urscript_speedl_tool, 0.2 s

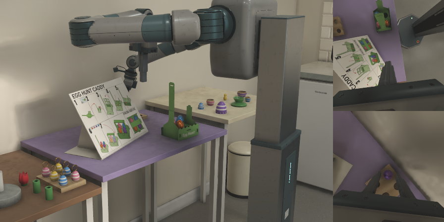R -238 596 2300, -26 97 1, 3 0 100, 54. L -97 350 1831, 0 100 0, 70 0 -72, 0. Base. Camera 661, 0 26 97, 100 0 0

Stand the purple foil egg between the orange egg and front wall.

speedl(in_tool([-0.009, 0.000, 0.024, 0.00, 0.00, 0.00]), a=5) # right
rq_move(146) # right
speedl(in_tool([0.000, 0.000, 0.000, 0.00, 0.00, 0.00]), a=5) # left
rq_move(255) # left
set_base([0.000, 0.000, 0.00])
